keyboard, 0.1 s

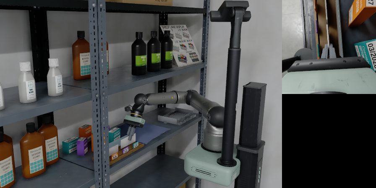R -65 638 1623, -29 87 -40, -82 0 58, 3. Base. Camera 1554, 0 23 97, 100 0 0

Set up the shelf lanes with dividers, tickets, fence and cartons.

> r1 x3
